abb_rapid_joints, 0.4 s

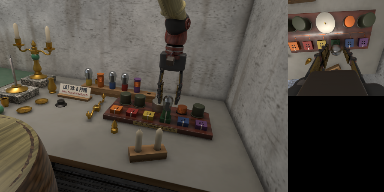R joints 30 29 30 77 -2 43 -27, 588 -329 128, 0 -3 -100, -4 -100 2, 50. Torso joints 274. Camera -91 -339 423, 90 15 -40, 19 -98 8
MoveAbsJ [30.1,29.2,29.9,77.3,-1.6,42.5,-26.8], vmax, fine, tool0;
g_MoveTo 50.4;
Set_torso [273.6];

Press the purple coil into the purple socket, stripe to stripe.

MoveAbsJ [27.8,30.1,26.6,73.8,-1.4,48.6,-38.6], vmax, fine, tool0;
g_MoveTo 46.4;
